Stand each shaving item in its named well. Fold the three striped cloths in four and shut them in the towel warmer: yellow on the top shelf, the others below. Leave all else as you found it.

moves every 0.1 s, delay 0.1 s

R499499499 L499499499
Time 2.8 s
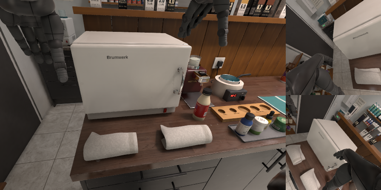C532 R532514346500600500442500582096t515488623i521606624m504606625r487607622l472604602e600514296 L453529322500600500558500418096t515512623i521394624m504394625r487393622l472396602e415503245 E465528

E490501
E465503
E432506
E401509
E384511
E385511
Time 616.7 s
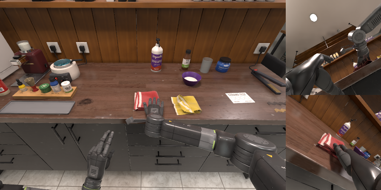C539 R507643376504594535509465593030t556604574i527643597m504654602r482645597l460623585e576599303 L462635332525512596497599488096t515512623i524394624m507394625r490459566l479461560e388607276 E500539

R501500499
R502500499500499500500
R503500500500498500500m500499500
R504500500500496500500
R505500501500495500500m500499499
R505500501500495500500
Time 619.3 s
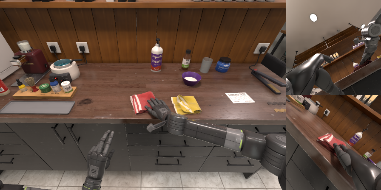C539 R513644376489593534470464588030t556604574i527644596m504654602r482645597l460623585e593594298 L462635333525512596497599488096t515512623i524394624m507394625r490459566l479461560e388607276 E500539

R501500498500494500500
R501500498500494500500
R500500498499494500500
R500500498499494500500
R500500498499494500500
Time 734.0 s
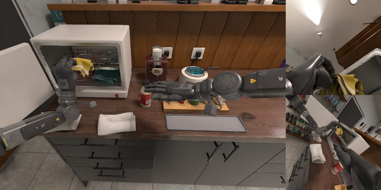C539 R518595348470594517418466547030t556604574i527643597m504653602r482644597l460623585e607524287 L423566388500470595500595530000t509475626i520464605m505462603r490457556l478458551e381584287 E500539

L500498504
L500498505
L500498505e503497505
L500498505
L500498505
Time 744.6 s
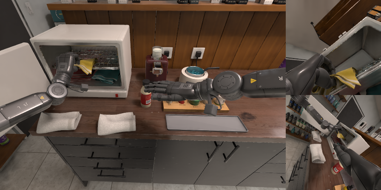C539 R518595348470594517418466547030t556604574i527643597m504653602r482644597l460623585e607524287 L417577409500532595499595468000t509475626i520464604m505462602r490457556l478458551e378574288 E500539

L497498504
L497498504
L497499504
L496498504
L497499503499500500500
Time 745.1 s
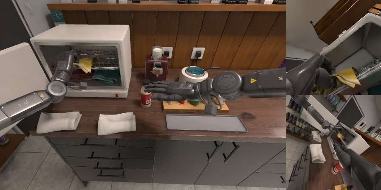C539 R518595348470594517418466547030t556604574i527643597m504653602r482644597l460623585e607524287 L415577412501533594499594467000t509475626i520464604m505462602r490457556l478458551e379574289 E500539

L497498503
L498498503
L499498502
L500498501
hold
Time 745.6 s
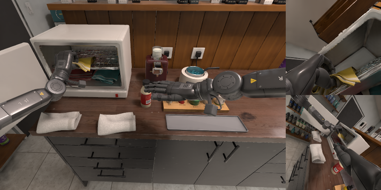C539 R518595348470594517418466547030t556604574i527643597m504653602r482644597l460623585e607524287 L413577414501534594499594466000t509475626i520464604m505462602r490457556l478458551e380574290 E500539

hold
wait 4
L500499499502500500500
L500498499503500500500
L500498499504500500500
L500497499505500500500
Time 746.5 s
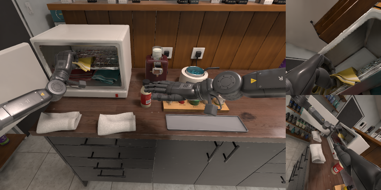C539 R518595348470594517418466547030t556604574i527643597m504653602r482644597l460623585e607524287 L413577414501532595499595468000t509475626i520464604m505462602r490457556l478458551e380575290 E500539

L500498499505499500500
L500497499506499500500
L500498499506500500500
L500498499506500500500
L500497499505500500500
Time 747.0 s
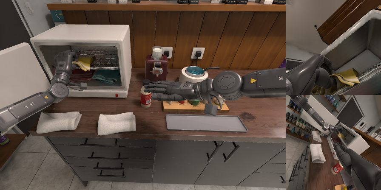C540 R518595348470594517418466547030t556604574i527643597m504653602r482644597l460623585e607524286 L413576415500523597500597477000t509475626i520464605m505462602r490457556l478458551e382577291 E500539

L499497499505500500500
L500497499506500500500
L500497500506500499500
L500497500506500499500
L499497499506500500500
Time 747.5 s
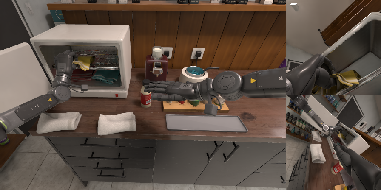C539 R518595348470594517418466547030t556604574i527643597m504653602r482644597l460623585e607524287 L412575415500514599500599486000t509475626i520464605m505462602r490457556l478458551e384579292 E500539

L500497499506500501500
L500497500505500500500
L500496500505500500500
L499496500505500500500
L499496499506500500500
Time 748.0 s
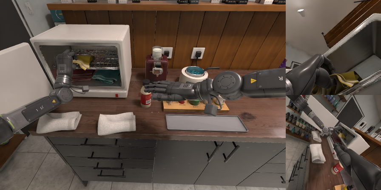C540 R518595348470594517418466547030t556604574i527643597m504653602r482644597l460623585e607524286 L412573415500505600500600495000t509475626i520464605m505462602r490457556l478458551e387581294 E500539

L499496500506500500500
L499496500506500500500
L499495500506499500500
L499496500506500500500
L499496500505500500500
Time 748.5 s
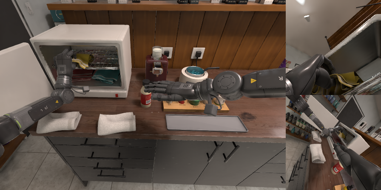C540 R518595348470594517418466547030t556604574i527643597m504653602r482644597l460623585e607524286 L411571416500494600500600506000t509475626i520464605m505462603r490457556l478458551e390582297 E500539

L499496500504500500500
L500497499503500500500
L500497499502500500500
L500498499
L500498499501500500500
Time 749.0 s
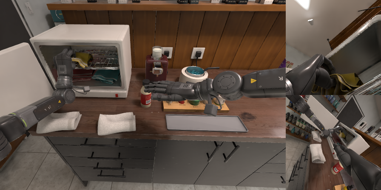C540 R518595348470594517418466547030t556604574i527643597m504653602r482644597l460623585e607524286 L411570416500488599500599512000t509475626i520464605m505462603r490457556l478458551e393583298 E500539

hold
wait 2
L500498499
L498498499
L496498499
L495499498500499500500
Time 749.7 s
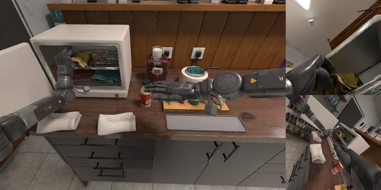C540 R518595348470594517418466547030t556604574i527643597m504653602r482644597l460623585e607524286 L410570416500487599500599513000t509475626i520464605m505462603r490457556l478458551e393583299 E500539

L494499498
L494499498
L494498498
L494498498
L494498499
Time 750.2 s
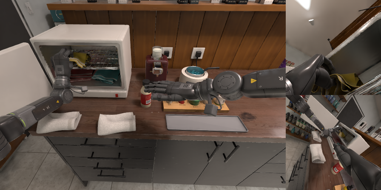C540 R518595348470594517418466547030t556604574i527643597m504653602r482644597l460623585e607524286 L407570416499487599500599513000t509475626i520464605m505462603r490457556l478458551e392582298 E500539

L495498499
L495498499
L495498498500499500500
L494498498
L494499498
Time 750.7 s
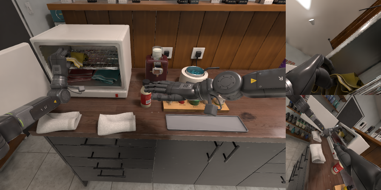C540 R518595348470594517418466547030t556604574i527643597m504653602r482644597l460623585e607524286 L404570416499487599500599513000t509475626i520464605m505462603r490457556l478458551e392582298 E500539

L494499498
L495498498
L495498499
L495498499
L496499499
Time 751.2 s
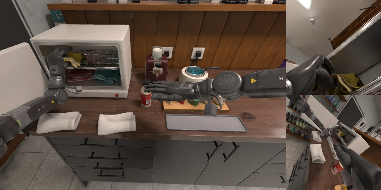C540 R518595348470594517418466547030t556604574i527643597m504653602r482644597l460623585e607524286 L401570416499487599500599513000t509475626i520464605m505462603r490457556l478458551e391582297 E500539

L497499498
L499498498500499500500
L500498499
hold
hold
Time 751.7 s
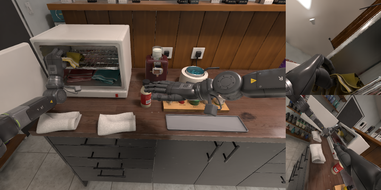C540 R518595348470594517418466547030t556604574i527643597m504653602r482644597l460623585e607524286 L400570416498487599500599513000t509475626i520464605m505462603r490457556l478458551e391582297 E500539

hold
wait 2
L502498497501500500500
L503498496502501500500
L505498496503501500500
L505498496503501500500
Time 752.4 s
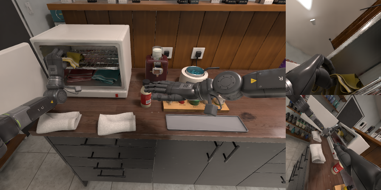C540 R518595348470594517418466547030t556604574i527643597m504653602r482644597l460623585e607524286 L400570415498486599500599514000t509475626i520464605m505462603r490457556l478458551e391582297 E500539

L506497496503500500500
L506497496503500500500
L506497496503500500500e503498503
L506497496503501500500
L506496496
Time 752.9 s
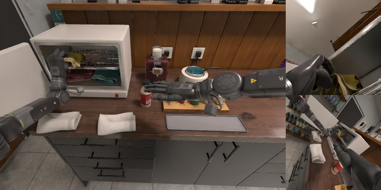C540 R518595348470594517418466547030t556604574i527643597m504653602r482644597l460623585e607524286 L403569414499481598500598519000t509475626i520464605m505462603r490457556l478458551e392582298 E500539

L506498497502500500500
L505498496502500500500
L506498496502500500500
L506497497502500500500
L506497497502500500500
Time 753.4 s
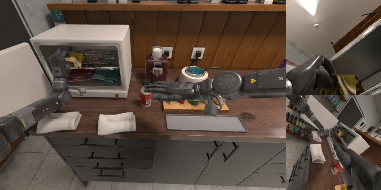C540 R518595348470594517418466547030t556604574i527643597m504653602r482644597l460623585e607524286 L406568412499477597500597523000t509475626i520464605m505462603r490457556l478458551e393582298 E500539

L506497497
L506497497501501500500
L506497497502501500500
L507497497
L507497498501500500500
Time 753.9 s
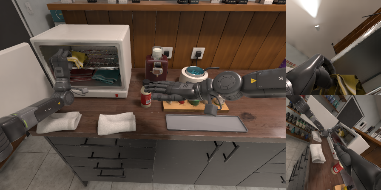C540 R518595348470594517418466547030t556604574i527643597m504653602r482644597l460623585e607524286 L409567412500475597500597525000t509475626i520464605m505462603r490457556l478458551e393583299 E500539

L506497498501500500500
L506497497
L506497497501500500500
L506497497501500500500
L506498497
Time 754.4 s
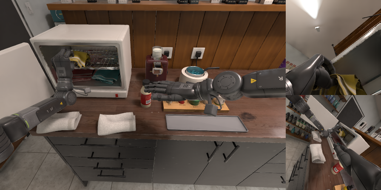C540 R518595348470594517418466547030t556604574i527643597m504653602r482644597l460623585e607524286 L411566411500473596500596527000t509475626i520464605m505462603r490457556l478458551e394583299 E500539

L506498497501500500500
L506497498
L507497498502500500500
L506497497
L506498497
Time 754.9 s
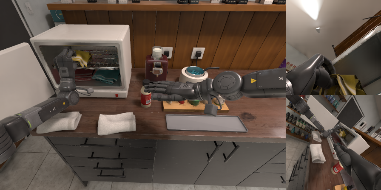C540 R518595348470594517418466547030t556604574i527643597m504653602r482644597l460623585e607524286 L415566410500471596500596529000t509475626i520464605m505462603r490457556l478458551e395584299 E500539

L505498497
L505498498501501500500
L504498498
hold
hold
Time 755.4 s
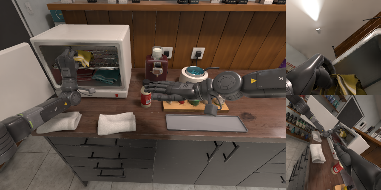C540 R518595348470594517418466547030t556604574i527643597m504653602r482644597l460623585e607524286 L417565410501471596501596529000t509475626i520464605m505462603r490457556l478458551e395584300 E500539

hold
hold
hold
L499498498
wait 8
L501499498499500500500
L501501498497500500500
